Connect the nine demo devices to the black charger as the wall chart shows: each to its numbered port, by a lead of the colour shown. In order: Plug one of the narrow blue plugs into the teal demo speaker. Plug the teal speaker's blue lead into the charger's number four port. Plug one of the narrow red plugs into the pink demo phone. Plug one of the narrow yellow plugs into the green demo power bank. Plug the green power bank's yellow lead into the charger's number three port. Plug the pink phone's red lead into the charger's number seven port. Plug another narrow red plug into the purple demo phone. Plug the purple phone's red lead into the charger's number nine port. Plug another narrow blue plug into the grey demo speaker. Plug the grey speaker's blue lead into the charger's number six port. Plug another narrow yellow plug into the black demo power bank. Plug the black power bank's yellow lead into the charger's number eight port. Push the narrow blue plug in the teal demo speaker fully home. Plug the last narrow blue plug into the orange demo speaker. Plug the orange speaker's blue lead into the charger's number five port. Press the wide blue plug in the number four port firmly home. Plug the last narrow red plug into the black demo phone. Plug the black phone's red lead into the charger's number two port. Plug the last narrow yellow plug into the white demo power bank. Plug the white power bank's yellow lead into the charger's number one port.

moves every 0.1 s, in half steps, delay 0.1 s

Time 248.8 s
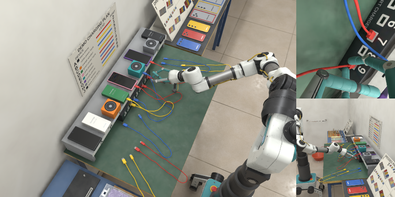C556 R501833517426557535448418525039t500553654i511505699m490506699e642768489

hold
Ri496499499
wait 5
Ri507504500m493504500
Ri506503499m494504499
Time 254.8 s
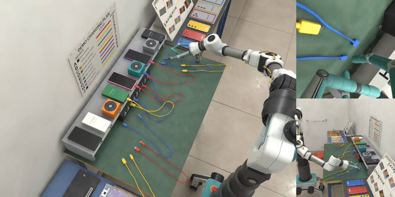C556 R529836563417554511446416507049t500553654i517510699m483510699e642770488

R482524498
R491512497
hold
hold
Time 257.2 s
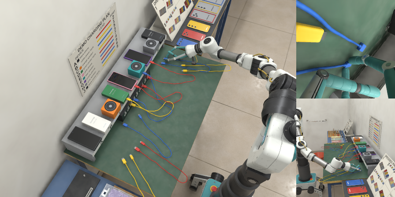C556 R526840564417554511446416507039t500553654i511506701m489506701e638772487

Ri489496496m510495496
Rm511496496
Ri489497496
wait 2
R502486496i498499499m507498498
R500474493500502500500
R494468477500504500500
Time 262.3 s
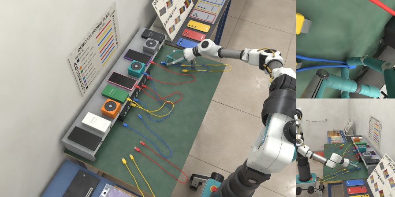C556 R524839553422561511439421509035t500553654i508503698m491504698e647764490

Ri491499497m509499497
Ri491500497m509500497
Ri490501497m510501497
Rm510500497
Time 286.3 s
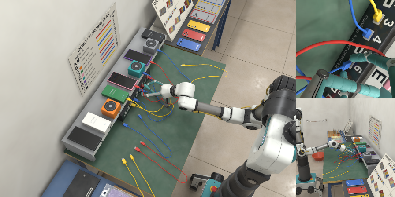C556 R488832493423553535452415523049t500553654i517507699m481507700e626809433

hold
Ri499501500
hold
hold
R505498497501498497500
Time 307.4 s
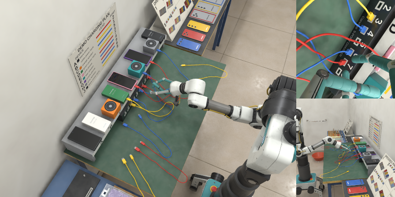C556 R505820487426557535448418525049t500553654i517510699m483510700e640809433

R615464501501486497500
R622486530501476497500
R624504553499466496500
R623512563498462497500
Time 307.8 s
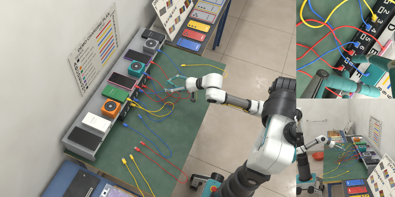C556 R526816490423559526444419518049t500553654i517510699m483510700e664798442

R623514566498462497500
R621514567499462496500
R613512563499464496500
R600510558499466498500e569300601
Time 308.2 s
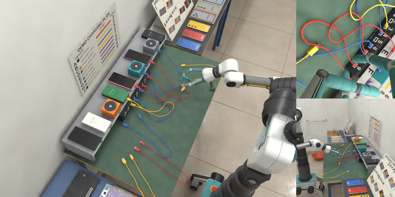C556 R548820501421561508439421505049t500553654i517510699m483510700e690768461

R575508546499474498500e535360566
R551504533499482498500e516428530
R527502515
R514500503
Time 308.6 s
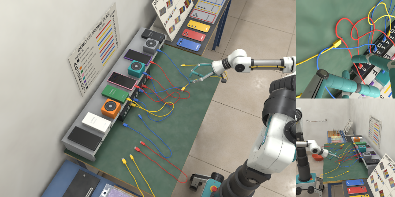C556 R558821507421561498439421498049t500553654i517510699m483510700e695750469

hold
R501498497
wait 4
R498498497
hold
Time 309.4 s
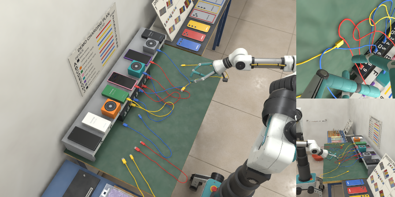C556 R559821507421562497438421498049t500553654i517510699m483510700e695750469

hold
R517484496e513510479
R534472503e521528456
R539474529501502502500e512550450
R529490560501504504500e494550473
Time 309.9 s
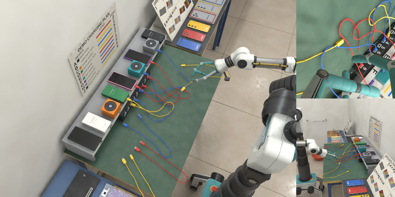C556 R563818509421561498439421498049t500553654i517510699m483510700e697754463

R509514588500506507500e470542506
R493530604500508507500
R484540611500508507500
R481542610500508507500
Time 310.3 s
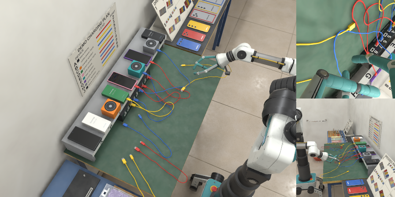C556 R564822526418558501442418500049t500553654i517510699m483510700e691761466

R481538603501508504500
R483534592501508504500
R488526571501508504500
R492518549
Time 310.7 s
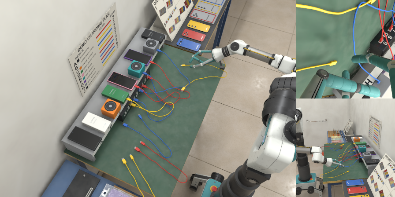C556 R561829543416555504445416503049t500553654i517510699m483510700e681766472

R495508525
hold
R500498500
hold
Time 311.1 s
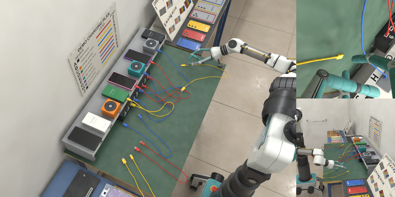C556 R560830546416554505446416503049t500553654i517510699m483510700e678767473

hold
hold
hold
R503496498
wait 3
R496506505500494500500
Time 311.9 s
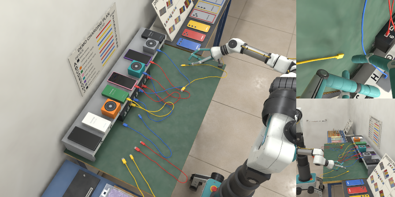C556 R560830547416554505446416503049t500553654i517510699m483510700e678767473

R492516513500488500500
R482524520500484500500
R475530517500484500500
R471530510502488499500
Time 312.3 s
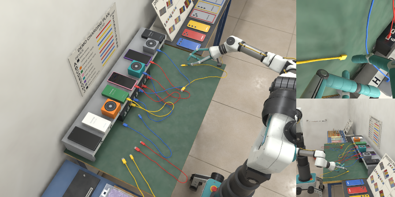C556 R558835549416554498446416499049t500553654i517510699m483510700e670770477

R471530500
R478524496
R487520495500500500500
hold
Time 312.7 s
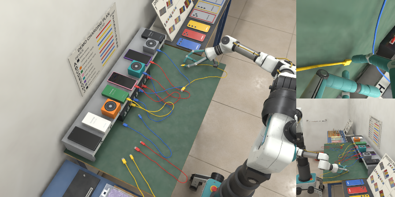C556 R554840550416554496446416497049t500553654i517510699m483510700e664773478

R499504498
R501498497
hold
hold
Ri496497501m505497501
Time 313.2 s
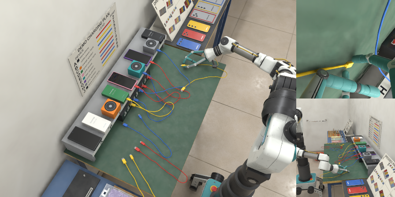C556 R553841550416554496446416498049t500553654i517510699m483510700e663773478

hold
Ri495497500m505497500
Ri494496499m507496499
Ri494497499m507495498
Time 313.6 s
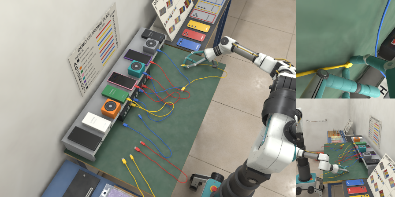C556 R553841550416554496446416498042t500553654i512507700m488507700e663773478

Ri494496499m507495498
Ri494496499m507494498
Ri493496499m508494497
Ri492496498m508493497
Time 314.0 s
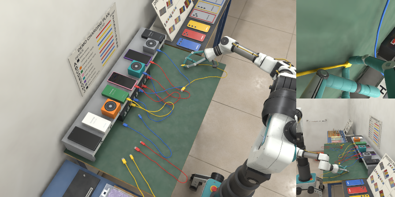C556 R553840550416554496446416497039t500553654i512506701m490506701e663773478

Ri490496497m509493496
Ri489496496
hold
hold
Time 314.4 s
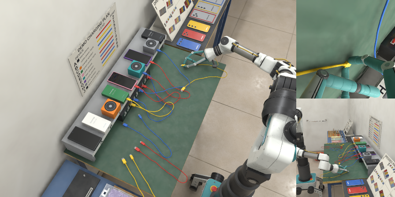C556 R553840550416554496446416497039t500553654i511505701m490505700e663773478

R503486498i498499499m505496498e502490506
R505472497e510482510
R509460489500492500500i498501500m506497498
R511460478501486502500m504501499
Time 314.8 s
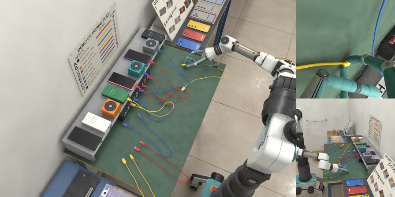C556 R554837549416554495446416497038t500553654i512505701m490502700e665771479

R516470467501478502500i496500499
R519482460500472500500i496498498
R521488459500468500500
R519490458500468500500
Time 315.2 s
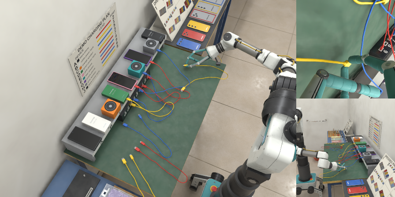C556 R557834543418554483447416489039t500553654i512505700m490503700e666769480

R519492458500468500500
R520492455500468500500
R521492456500468500500
R520492455500468500500
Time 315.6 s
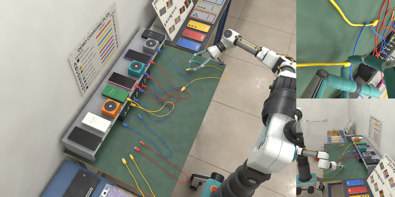C556 R560833535422554468450416479039t500553654i512504700m490503700e664768482

R516492455500468500500
R507494454500468500500
R493496454500470500500
R479498451500470500500
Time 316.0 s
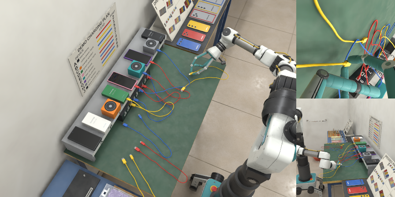C556 R562832526430554454455416470039t500553654i512504700m490503700e660767484

R469502451500470500500
R464502452500470500500
R462502451499470498500
R463502450500472500500
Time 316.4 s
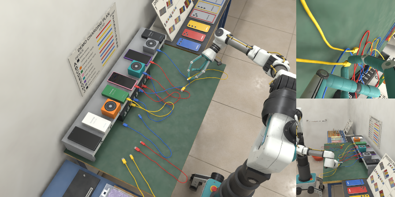C556 R557833518439554442461416463039t500553654i512504700m490503700e652769485

R463504450500474500500
R464506452502478499500e453508506
R468508457
R474512462
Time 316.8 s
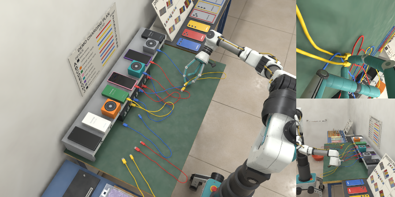C556 R551835510448554434466416458039t500553654i512504700m490503700e645771486

R484516472500498500500
R490518482
R496512491
hold
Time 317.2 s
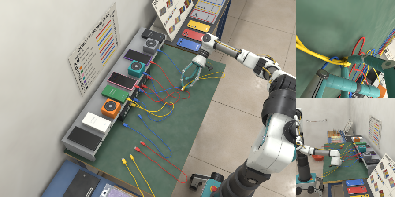C556 R548838506448554434467416458039t500553654i512505700m490504700e643773485

hold
hold
hold
Ri503502500m498501499
hold
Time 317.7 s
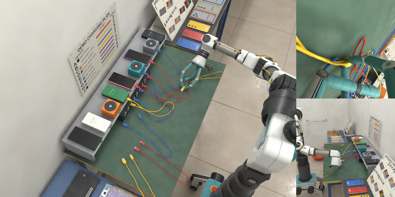C556 R548838506448554434467416458040t500553654i513506700m490505700e643773485

R501498497m498501499
Rm496502500
Ri500501499m496503501
hold
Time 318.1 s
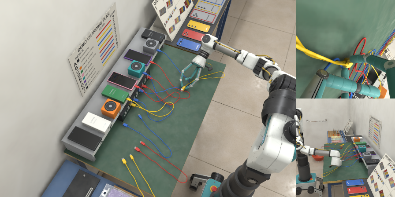C556 R548838506448554434467416458045t500553654i515507700m486507699e643773485

Ri500501499
Ri500501500m500501500
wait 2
R502496496502502499500
R503496498503504498500
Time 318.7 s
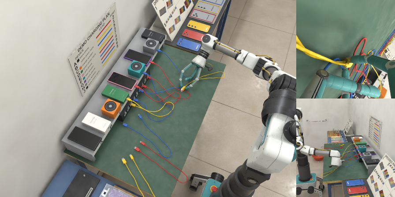C556 R548838506448554434467416458046t500553654i515508700m485509700e643773485

R505496497505506497500
R505496497505506497500
R505494497505506497500
R503496498505506497500
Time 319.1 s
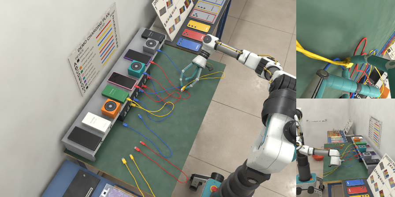C556 R549838506447557437463418457046t500553654i515508700m485509700e647773485

R503494498505508497500
R503496498505508497500
R503496498505506497500
R505496497503506498500
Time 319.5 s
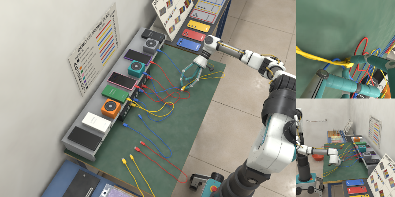C556 R549838507446560441460420456046t500553654i515508700m485509700e651772484

R506498498503504498500
R507500500502504499500
R506500501502502499500
hold
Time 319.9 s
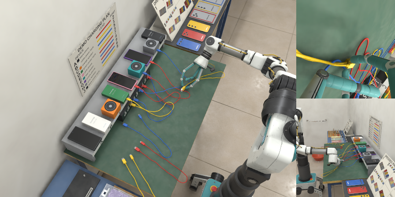C556 R550839507445561443458421456046t500553654i515508700m485509700e653771484

hold
hold
Ri495498500m505497500
Ri494497498m506496498
Ri493496498m507496498
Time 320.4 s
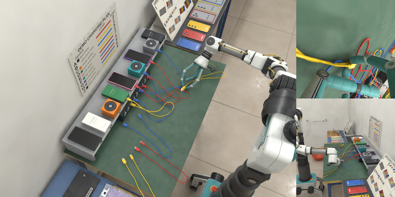C556 R550839507445561443457421456041t500553654i512507699m488506699e653771484

Ri493496497m507496497
Ri492497497m508497497
Rm508498497
Rm507500498
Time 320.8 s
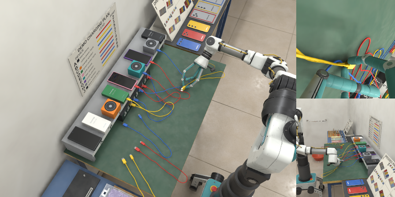C556 R550839507445561443457421456038t500553654i511505698m489504698e653771484

Ri493499498
hold
hold
Ri503502499m497502499
hold
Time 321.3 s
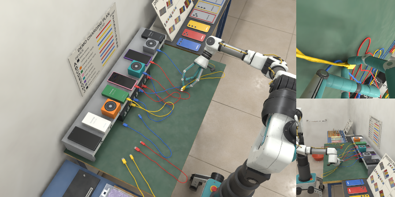C556 R550839507445561443457421456039t500553654i511505698m489505698e653771484

Ri503502499
Ri503502501m495503501
Rm497502501
Ri500501501m499502501
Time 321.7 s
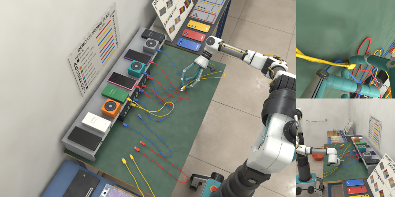C556 R550839507445561443457421456046t500553654i515507698m484508698e653771484

Ri500501501m501501501
Ri500501501
hold
Rm500500501
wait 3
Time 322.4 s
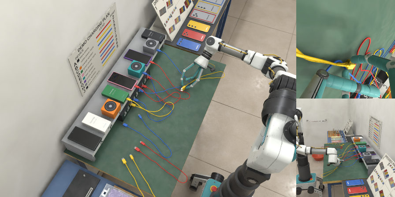C556 R550839507445561443457421456047t500553654i516509699m484509700e653771484

hold
R501496497500502500500
R503496498500506500500
R503494498500508500500
R505494497500508500500
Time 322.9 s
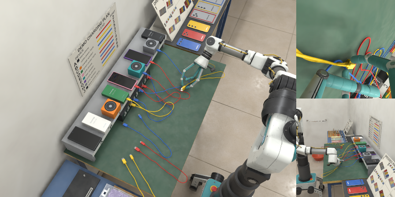C556 R550839508445561444457421456047t500553654i516509699m484509700e653771484

R503494498500508500500
R503496498500508500500
R504498499
R507502500
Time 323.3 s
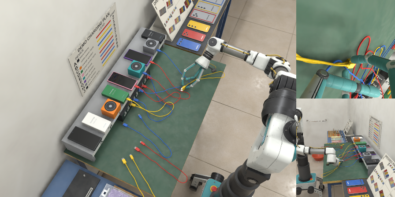C556 R550838508442561447454421459047t500553654i516509699m484509700e657771483

R507502500501502502500
hold
hold
R501496497
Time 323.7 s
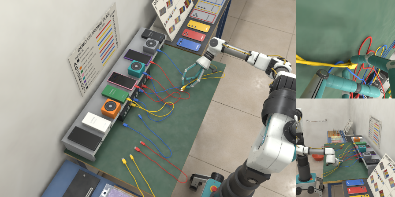C556 R551839508441561448454421459047t500553654i516509699m484509700e658771482

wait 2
Ri494497499m507496498
hold
Ri494497499m506496498
Ri495497499m505497499
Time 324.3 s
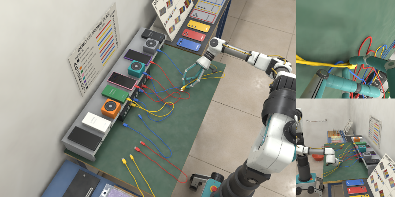C556 R551839508441561448455421459038t500553654i510506698m490506698e658771482

Ri495497499m505497499
Ri494497498m505498499
Ri493497498m507498498
Ri492497497m508499497
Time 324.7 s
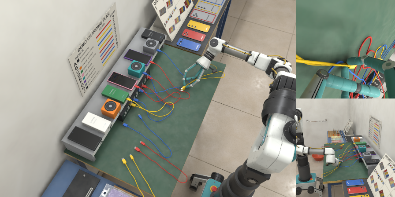C556 R551839508441561448455421459036t500553654i509504698m491504698e658771482

Ri492498497m509499497
Ri491499497m509500497
Rm510501497
hold
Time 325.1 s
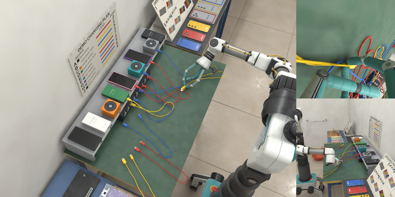C556 R551839508441561448455421459036t500553654i509504698m492504698e658771482

hold
hold
hold
hold
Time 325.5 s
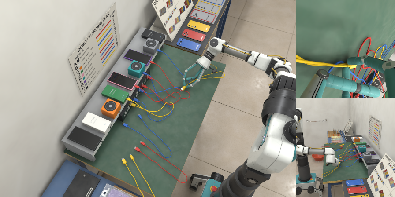C556 R551839508441561448455421459036t500553654i509504698m492505698e658771482

R504480502
R510464510
R520452530502502499500
R533452548500504500500
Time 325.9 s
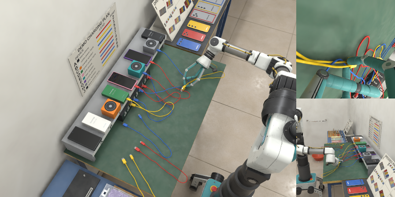C556 R552836510441561448454421459036t500553654i510504698m492506698e659769483

R538452566500510500500
R536456574500518500500e509468516
R530462572500526500500e518472509
R524470566500534500500
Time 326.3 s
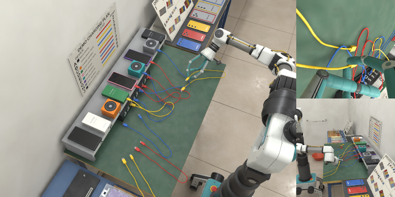C556 R558828522437561452451421463036t500553654i510503698m493507698e662763486

R518476558500538500500
R514478556500540500500
R512478557500542500500
R512478557500542500500
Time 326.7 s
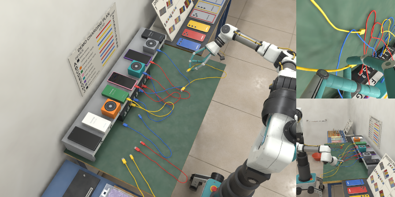C556 R560824534428561467444421475036t500553654i509503698m493508698e668761484

R511478555500542500500
R508480555500542500500
R501480555502542499500e522490493
R489478551503542501500e515488497
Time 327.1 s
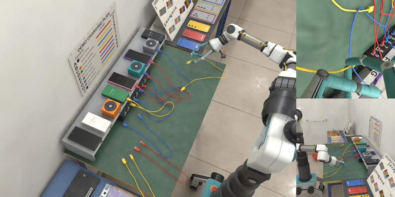C556 R561822545423562486439421490034t500553654i507502697m495508698e673760482

R471478546503542501500
R453478542501542502500
R438478537500542500500
R428476537500542500500
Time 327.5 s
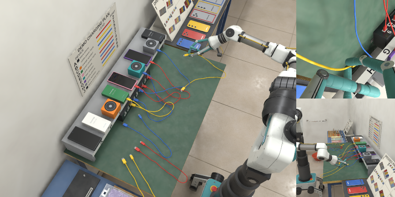C556 R556819555422562506438422505034t500553654i507502697m495508698e673757483

R423474536501542502500
R422476534501540502500
R421478533501538502500
R419480534501534502500
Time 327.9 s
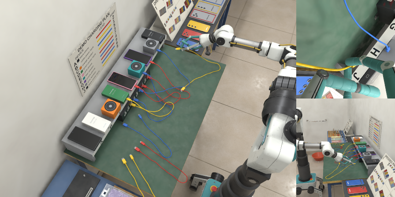C556 R543815564426562524441422519034t500553654i507502697m495508698e666757487

R427488531501524502500
R440494526
R464498515
hold
